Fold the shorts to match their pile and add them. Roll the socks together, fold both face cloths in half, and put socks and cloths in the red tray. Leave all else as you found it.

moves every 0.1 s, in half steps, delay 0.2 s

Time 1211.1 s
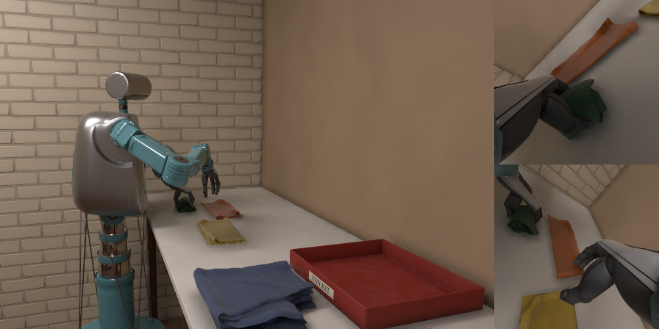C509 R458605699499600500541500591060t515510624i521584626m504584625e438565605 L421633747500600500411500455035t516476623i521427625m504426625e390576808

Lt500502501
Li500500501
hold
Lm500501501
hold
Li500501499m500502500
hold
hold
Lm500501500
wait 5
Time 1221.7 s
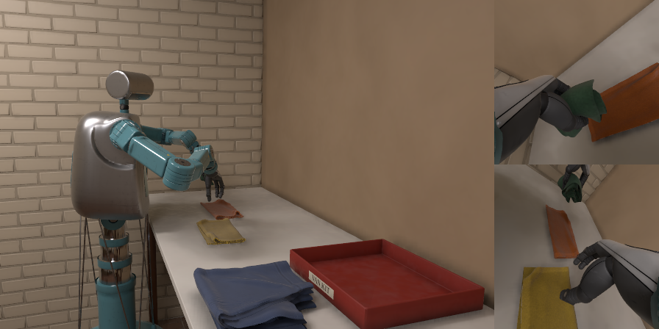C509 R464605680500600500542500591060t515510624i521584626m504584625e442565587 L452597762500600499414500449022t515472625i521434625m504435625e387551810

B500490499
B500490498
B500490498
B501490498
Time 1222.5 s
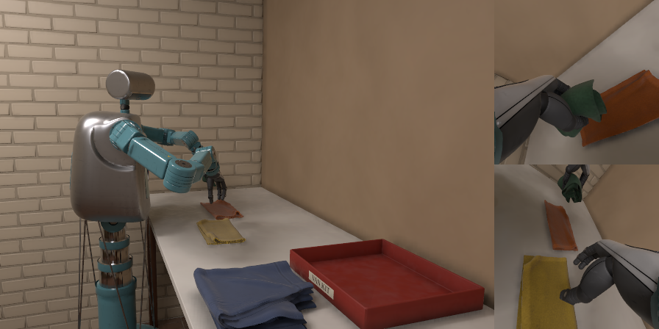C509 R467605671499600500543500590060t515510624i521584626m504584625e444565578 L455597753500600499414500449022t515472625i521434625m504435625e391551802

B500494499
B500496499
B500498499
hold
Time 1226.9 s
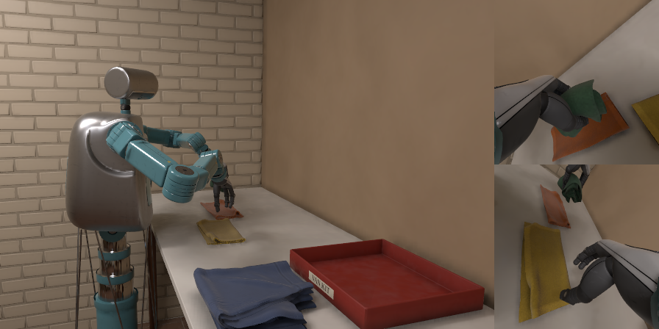C509 R476605638500600500546500589060t515510624i521584626m504584625e450565545 L467597721500600499412500452022t515472625i521434625m504435625e405551771

B501499500
B501498500
B500496500
B500495499
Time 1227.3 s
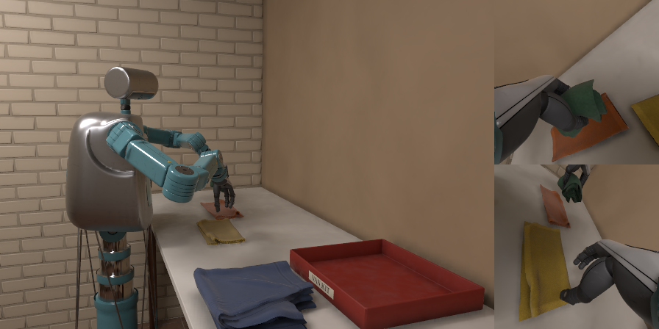C509 R476605637500600500546500589060t515510624i521584626m504584625e450565545 L467597720500600499412500452022t515472625i521434625m504435625e405551771

B500494499
B500492499
B500491499
B500491498
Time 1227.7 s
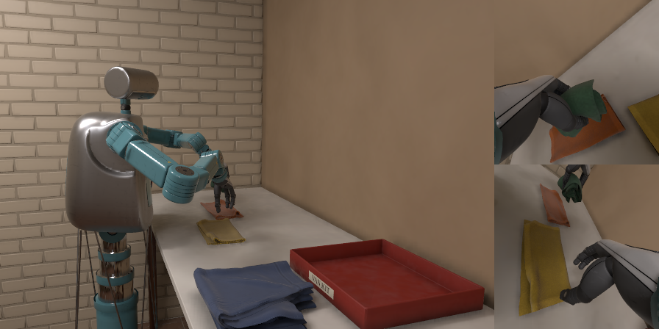C509 R477605634500600500547500588060t515510624i521584626m504584625e451565542 L468597717500600499412500453022t515472625i521434625m504435625e406551768

B500491498
B500490499
B500490499
B501490498
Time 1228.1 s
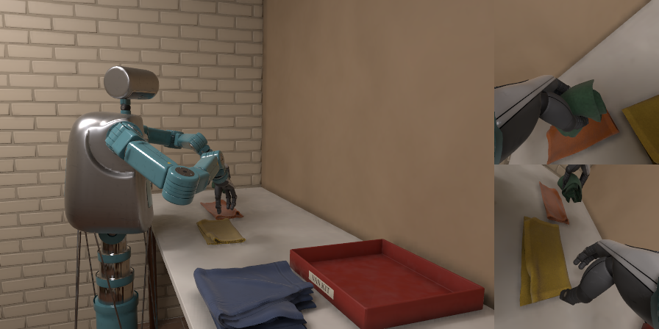C509 R478605630500600500547500588060t515510624i521584626m504584625e451565537 L470597713500600499412500453022t515472625i521434625m504435625e408551764

B501491498
B500491499
B500492499
B500493499
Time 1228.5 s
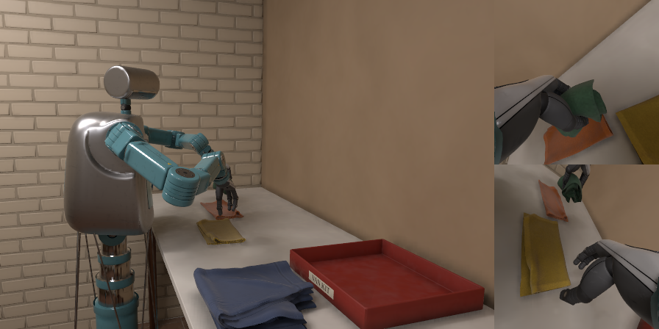C509 R479605625499600500547500588060t515510624i521584626m504584625e452565533 L471598708500600499411500454022t515472625i521434625m504435625e410551759

B500495499
B500496499
hold
B500499500
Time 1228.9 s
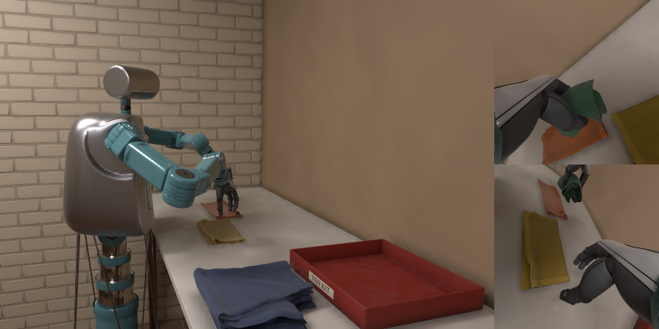C509 R480605622500600500548500588060t515510624i521584626m504584625e452565530 L472597705500600499411500454022t515472625i521434625m504435625e411551757

hold
B500498500
B500496499
B500495499
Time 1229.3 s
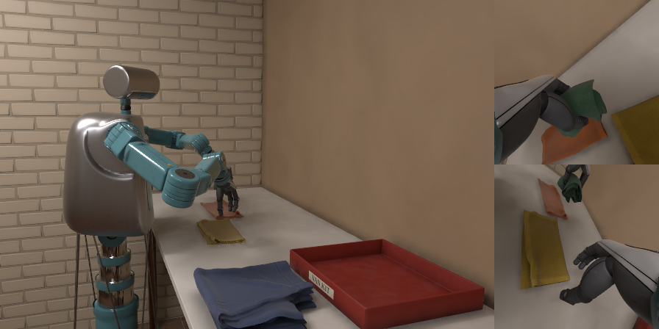C509 R480605622500600500548500588060t515510624i521584626m504584625e452565530 L472597705500600499411500454022t515472625i521434625m504435625e411551756

B500494499
B500493499
B501491499
B501490499
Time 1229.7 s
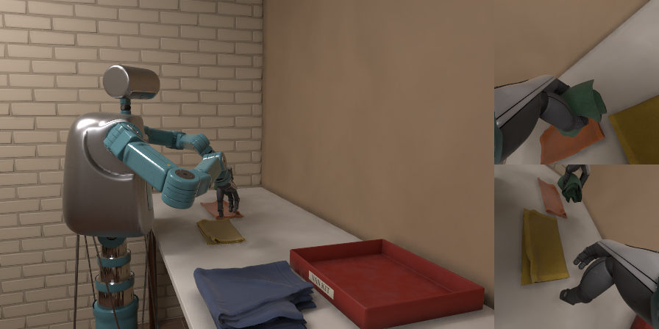C509 R480605619500600500548500588060t515510624i521584626m504584625e453565527 L473597702500600499411500454022t515472625i521434625m504435625e412551754

B500490498
B500491498
B500491499
B500490499
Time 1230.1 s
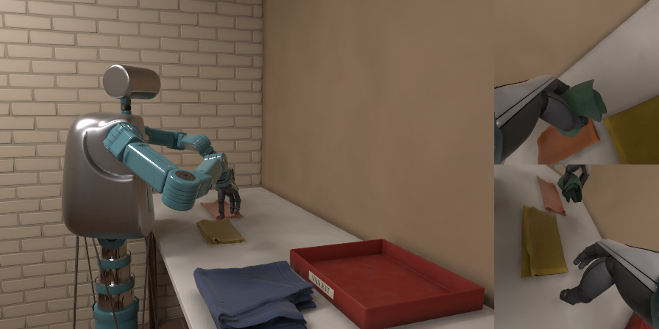C509 R482605613500600500548500587060t515510624i521584626m504584625e454565522 L475597697500600499411500455022t515472625i521434625m504435625e414551749

B500490498
B500491498
B500492499
B501494499
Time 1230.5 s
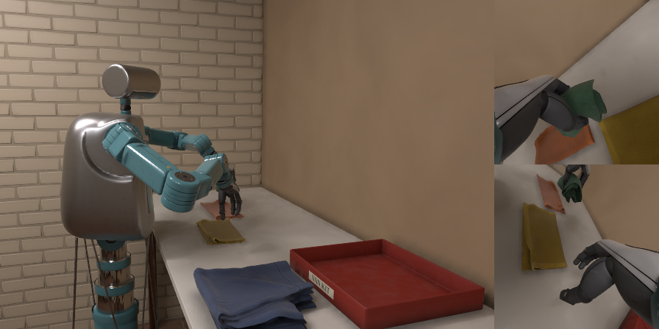C509 R483605609500600500549500587060t515510624i521584626m504584625e454565518 L476597692500600499411500455022t515472625i521434625m504435625e416551745

B501495499
B500496499
B500497500
hold
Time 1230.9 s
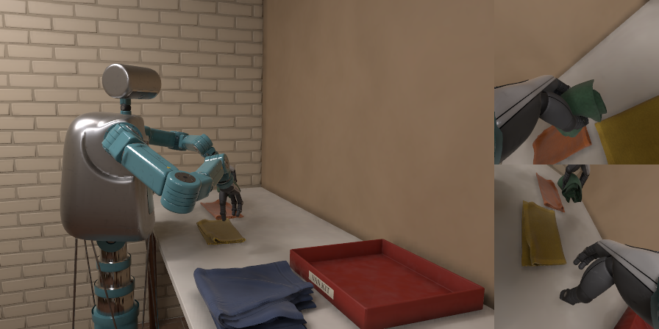C509 R483605607499600500549500587060t515510624i521584626m504584625e455565515 L477597690500600499411500455022t515472625i521434625m504435625e417551742

hold
B500498499
B500496499
B500495499
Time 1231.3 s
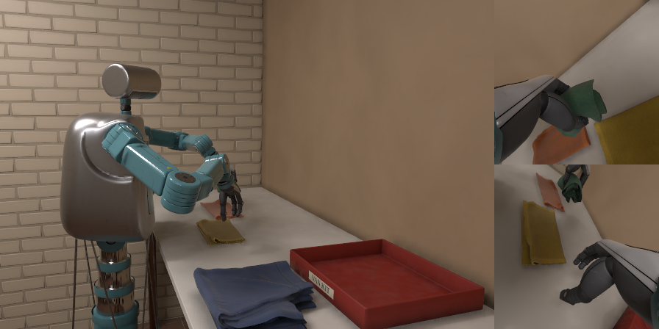C509 R484605606500600500549500587060t515510624i521584626m504584625e455565515 L477597689500600499411500455022t515472625i521434625m504435625e417551742

B500494499
B500493499
B500492499
B500491499
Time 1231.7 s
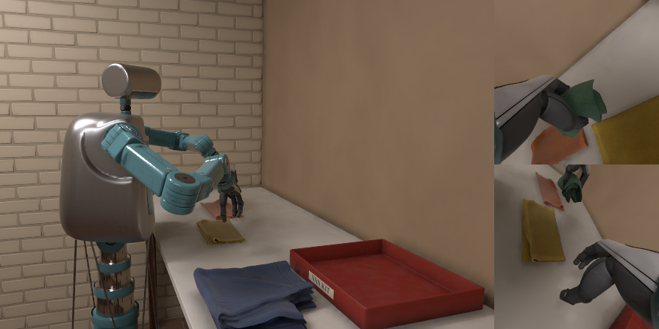C509 R484605603500600500549500587060t515510624i521584626m504584625e455565512 L478597686500600499410500456022t515472625i521434625m504435625e418551739

B500490498
B500490498
B500490499
B501490499
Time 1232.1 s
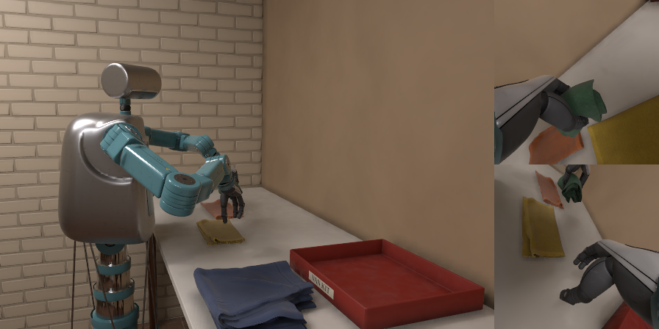C509 R485605598500600500550500587060t515510624i521584626m504584625e455565507 L479597682500600499410500456022t515472625i521434625m504435625e420551735

B501491498
B500491498
B500492499
B500493499
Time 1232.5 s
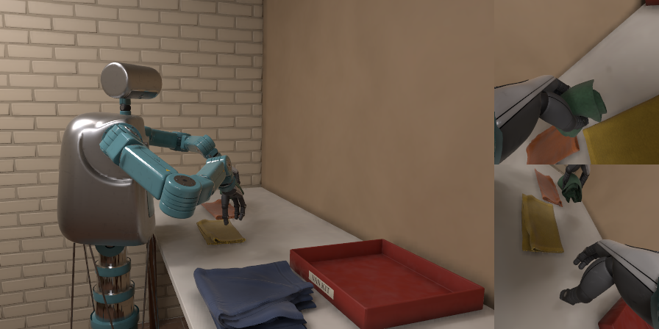C509 R486605594499600500550500586060t515510624i521584626m504584625e456565503 L481597677500600499410500456022t515472625i521434625m504435625e421551730

B500495499
B500496500
hold
hold
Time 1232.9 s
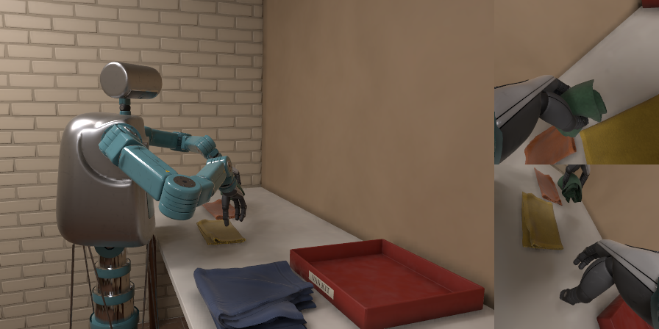C509 R487605591500600500550500586060t515510624i521584626m504584625e456565500 L482597674500600499410500457022t515472625i521434625m504435625e422551728

B500499499
B500498499
B500496499
B500495499
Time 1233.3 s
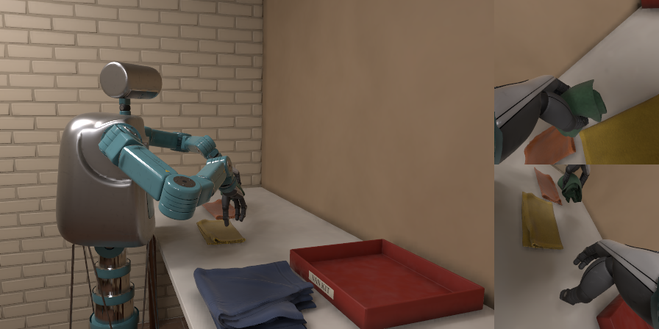C509 R487605590500600500551500586060t515510624i521584626m504584625e456565499 L482597673500600499410500457022t515472625i521434625m504435625e422551727

B500493499
B500492499
B501492499
B501491499
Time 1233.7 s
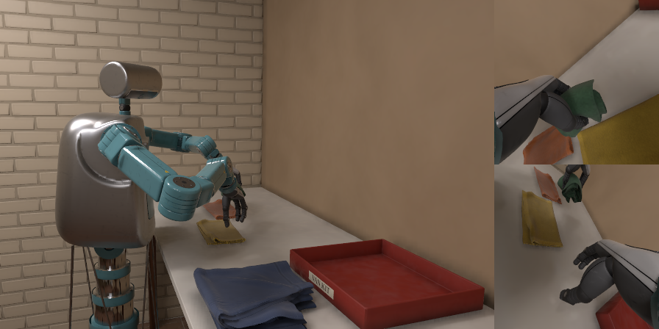C509 R487605587500600500551500586060t515510624i521584626m504584625e457565496 L483597671500600499410500457022t515472625i521434625m504435625e423551724

B500490499
B500490498
B500490498
B500490498
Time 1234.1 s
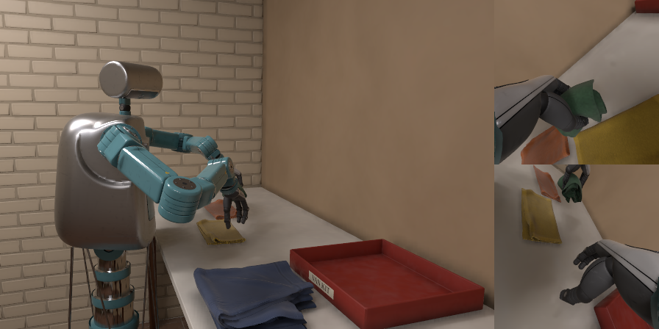C509 R488605583500600500551500586060t515510624i521584626m504584625e457565492 L484597666500600499410500457022t515472625i521434625m504435625e425551720

B500491499
B500492499
B500493499
B501494499
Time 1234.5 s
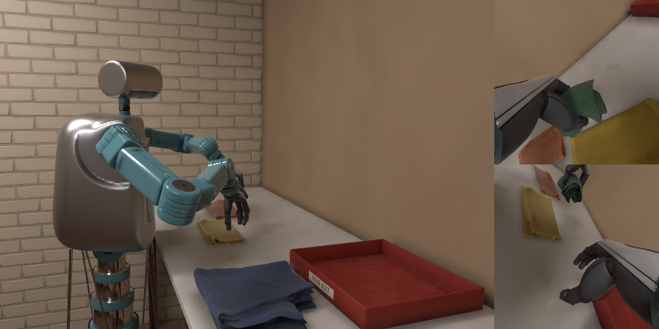C509 R489605578500600500552500586060t515510624i521584626m504584625e458565488 L485597661500600499409500458022t515472625i521434625m504435625e426551716

B501495499
B500496499
hold
B500499500
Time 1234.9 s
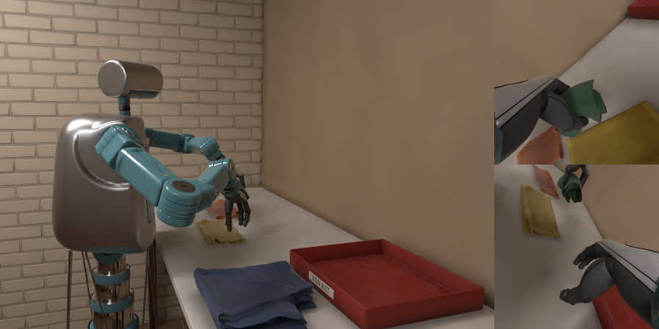C509 R490605576499600500552500586060t515510624i521584626m504584625e458565485 L486597659500600499409500458022t515472625i521434625m504435625e428551713

B500498500
B500495499
B500492499
L500500498 B500490498
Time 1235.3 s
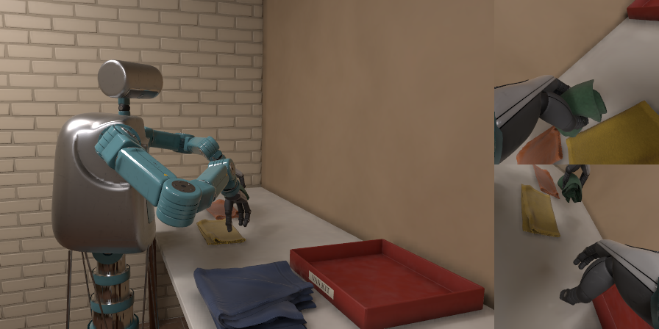C509 R490605575500600500552500585060t515510624i521584626m504584625e458565484 L486597658500600499409500458022t515472625i521434625m504435625e428551712

B500488498
B501486498
B501484498
B500484497
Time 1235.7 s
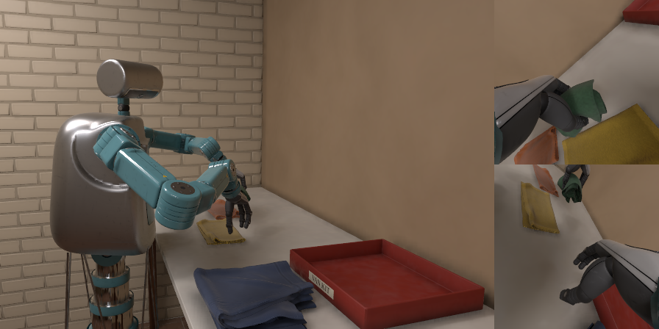C509 R491605569500600500552500585060t515510624i521584626m504584625e459565478 L488598652500600499409500459022t515472625i521434625m504435625e430551707

B500485497
B500486498
B501487498
B501489498
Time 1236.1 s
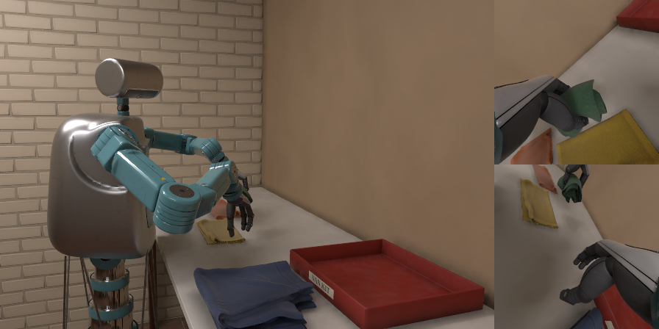C509 R492605560500600500553500585060t515510624i521584626m504584625e459565471 L490598643500600499409500459022t515472625i521434625m504435625e432551699

B500491499
B500494499
hold
B501497497
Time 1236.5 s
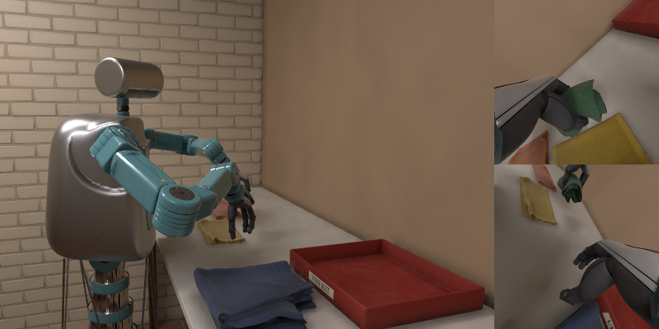C509 R493605556500600501553500585060t515510624i521584626m504584625e460565467 L491597639500600499408500460022t515472625i521434625m504435625e434551695

B504490490
B509480479
B514470468
R503502495500500500500 B519460459
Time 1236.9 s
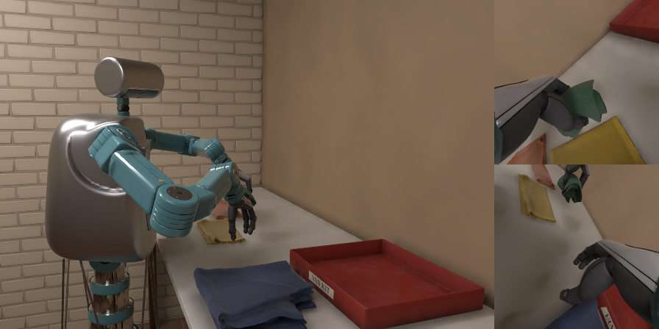C509 R495605549500600500556500583060t515510624i521584626m504584625e459565460 L496597633500600499407500463022t515471625i521434625m504435625e440551690

B522453452
B523447446
B524444441
B525442439
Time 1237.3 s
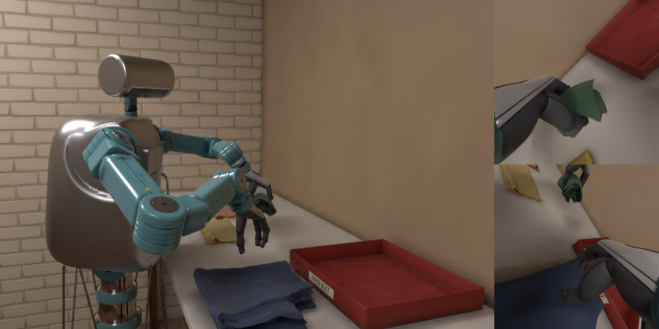C509 R503605515500600500568500574060t515510624i521584626m504584625e454565432 L516598597500600499403500477022t515471625i521434625m504435625e469551662

B525442439
B524444442
B522448446
B520455452
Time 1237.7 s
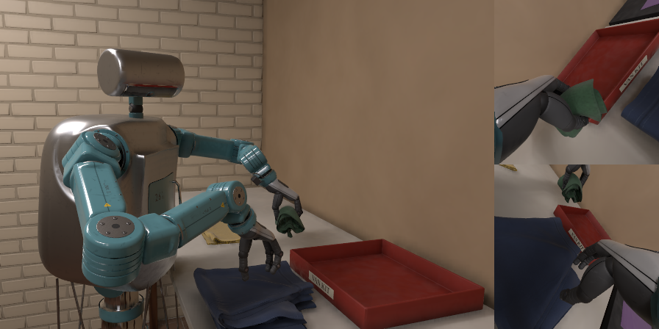C509 R504605469500600500580500560060t515510624i521584626m504584625e441565397 L533598547500600500400500496022t515471625i521434625m504435625e499551620

B517462460
B514471469
B509481479
B504491490
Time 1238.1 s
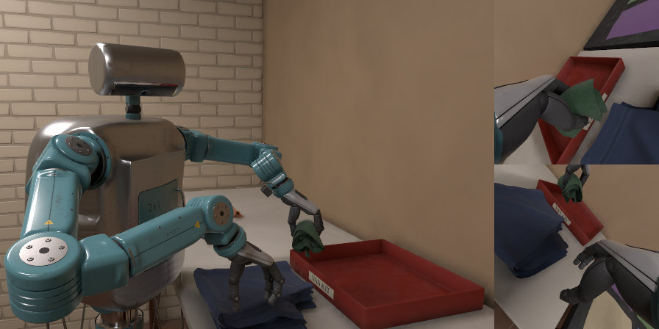C509 R500605438500600501587500549060t515510624i521584626m504584625e428565375 L538598512500600500400500508022t515471625i521434625m504435625e514551589

hold
hold
hold
hold
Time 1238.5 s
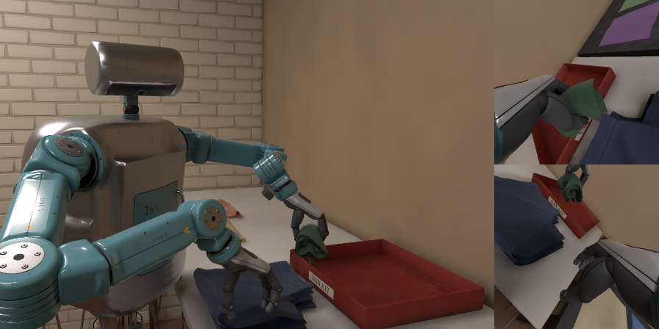C509 R499605435500600500588500547060t515510624i521584626m504584625e426565373 L539597508500600499401500510022t515471625i521434625m504435625e516551585

hold
hold
hold
hold
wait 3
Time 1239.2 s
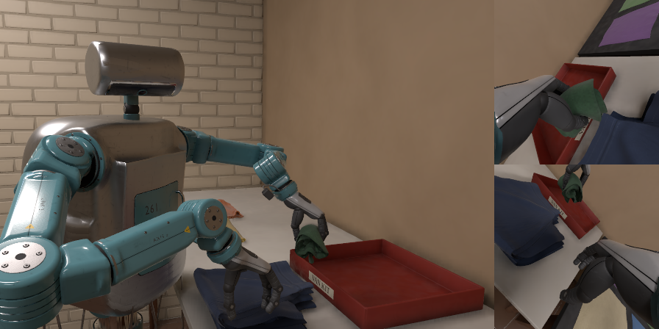C509 R499605435500600500588500547060t515510624i521584626m504584625e426565373 L539598508500600499401500510022t515471625i521434625m504435625e516551585

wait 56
L525500520500496500500
L551500541500490500500
L562502551500488500500
L562504549500488500500
L562504547500488500500
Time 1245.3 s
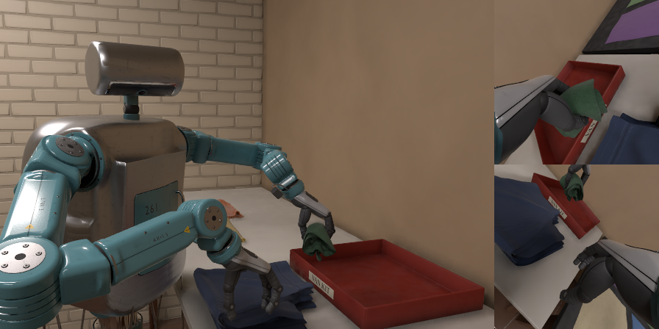C509 R499605435500600500588500547060t515510624i521584626m504584625e426565373 L549598516500600500400500504022t515471625i521434625m504435625e514550590

L560504548500488500500
L560504548500490498500
L560506548500490498500e494490513
L562506547502488498500
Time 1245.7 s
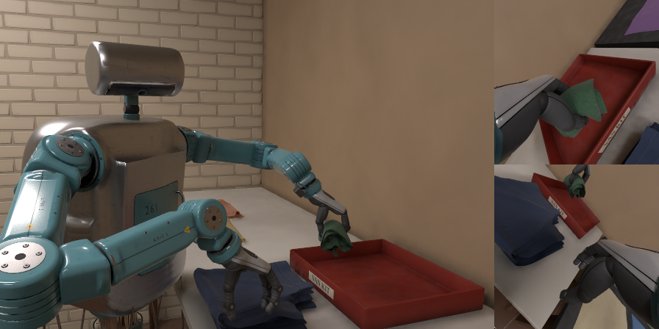C509 R499605435500600500588500547060t515510624i521584626m504584625e426565373 L560599525499600499400499496022t515471625i521434625m504435625e511549594

L562506547502488500500
L560508548500488500500
L560512548500488498500
L560514550500490498500
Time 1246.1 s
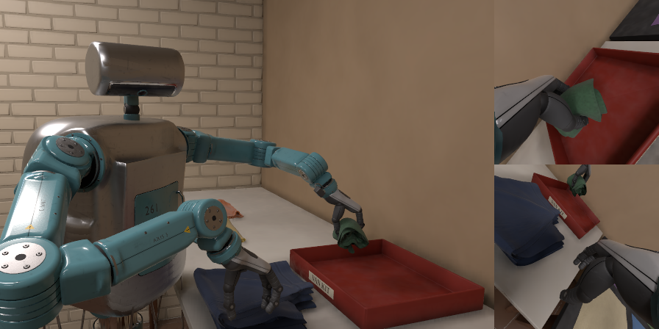C509 R499605435500600500588500547060t515510624i521584626m504584625e426565373 L575601537500600500401499486022t515471625i521434625m504435625e511548596

L560518548500490500500
L560520548500488500500
L559522546500488498500
L559526544500490498500
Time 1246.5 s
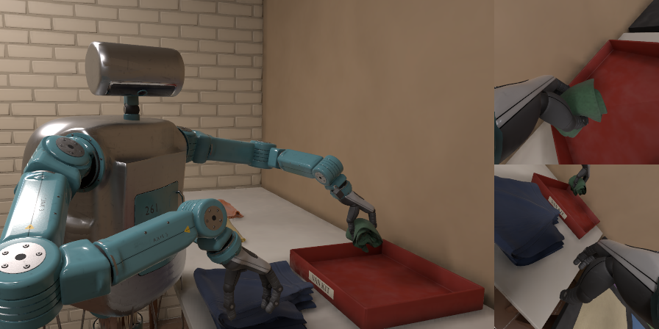C509 R499605435500600500588500547060t515510624i521584626m504584625e426565373 L588605547499600500402499478022t515471625i521434625m504435625e511550594

L557530542502490500500e514506472
L556534536502492500500e517506465
L556538534500492498500
L553548532500494498500
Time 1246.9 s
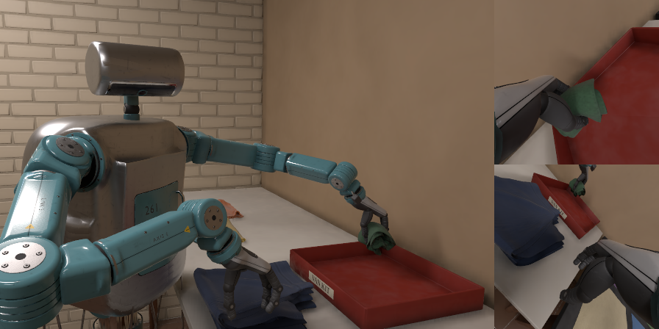C509 R499605435500600500588500547060t515510624i521584626m504584625e426565373 L599610555499600500404499473022t515471625i521434625m504435625e514551588

L549556527500496498500
L529564516
L509566505502498498500
L500542500
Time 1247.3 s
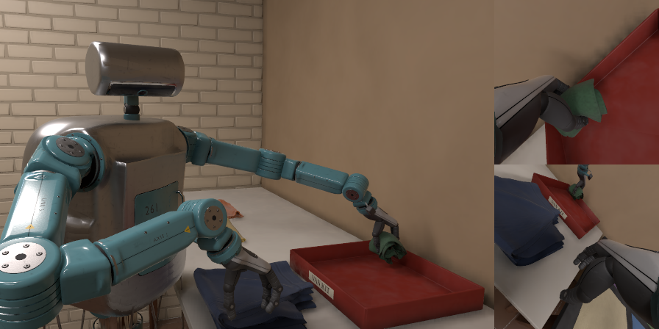C509 R499605434500600500588500547060t515510624i521584626m504584625e426565373 L608624560500600500405499469022t514471625i521434625m504435625e517557577

L498516500500498500500
hold
hold
hold
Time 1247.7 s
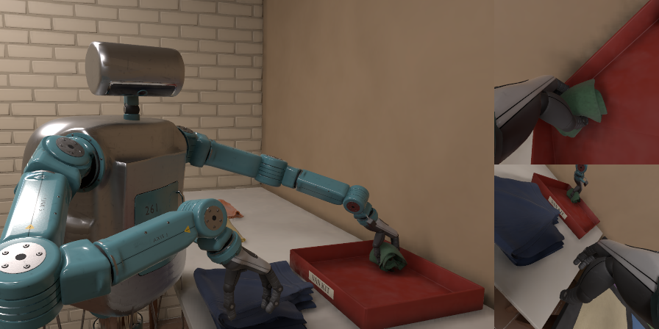C509 R499605435500600500588500547060t515510624i521584626m504584625e426565373 L608627560500600500405500468022t514471625i521434625m504435625e517560575

hold
L500498502
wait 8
L498504500
L496508499
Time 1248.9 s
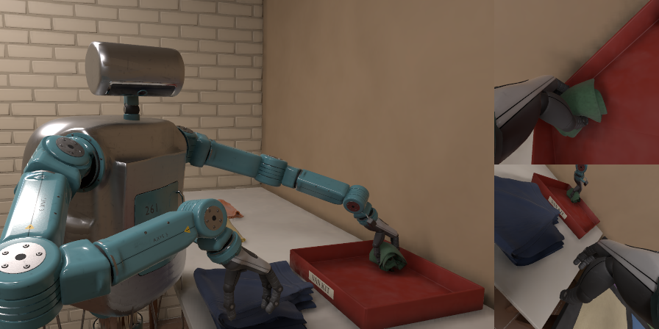C509 R499605435500600500588500547060t515510624i521584626m504584625e426565373 L608627561500600500405500468022t514471625i521434625m504435625e517560575

L494510499
L493510497
L495512497
L495510497
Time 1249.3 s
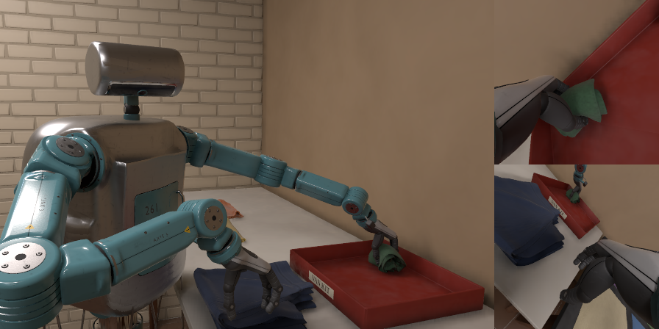C509 R499605435500600500588500547060t515510624i521584626m504584625e426565373 L607629560500600500405500468022t514471625i521434625m504435625e517560576

L493510497
L494510499
L496510499
L498508498
